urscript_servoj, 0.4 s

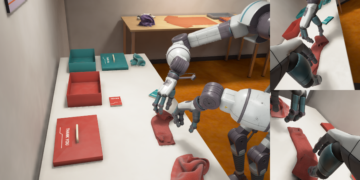R joints 80 44 -71 113 36 -60 43, 713 -51 68, 11 5 -99, 88 46 12, 49, tips 21 23 153, 30 93 155, 6 93 155. L joints 79 50 -59 103 86 -62 -29, 697 155 97, 1 -1 -100, -34 94 -1, 41, tips 22 -27 153, 29 -89 155, 6 -89 154. Torso joints 462. Base. Camera 1248 976 789, -30 -83 -47, -94 33 2
servoj([1.3952, 0.7605, -1.2396, 1.9663, 0.6300, -1.0402, 0.7559]) # right
rq_move(150) # right
set_thumb([0.021, 0.023, 0.153]) # right
set_index([0.030, 0.093, 0.155]) # right
set_middle([0.006, 0.093, 0.155]) # right
servoj([1.3710, 0.8797, -1.0331, 1.7892, 1.4950, -1.0844, -0.5069]) # left
rq_move(167) # left
set_thumb([0.022, -0.027, 0.153]) # left
set_index([0.029, -0.089, 0.155]) # left
set_middle([0.006, -0.089, 0.154]) # left
set_torso([0.462])
set_base([0.000, 0.000, 0.0000])

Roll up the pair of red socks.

servoj([1.3112, 0.8023, -1.2164, 2.0489, 0.4624, -1.0241, 0.8801]) # right
rq_move(152) # right
set_thumb([0.021, 0.024, 0.153]) # right
set_index([0.030, 0.092, 0.155]) # right
set_middle([0.006, 0.092, 0.155]) # right
servoj([1.3694, 0.8792, -1.0343, 1.7885, 1.4939, -1.0835, -0.5071]) # left
rq_move(168) # left
set_index([0.029, -0.088, 0.155]) # left
set_torso([0.463])
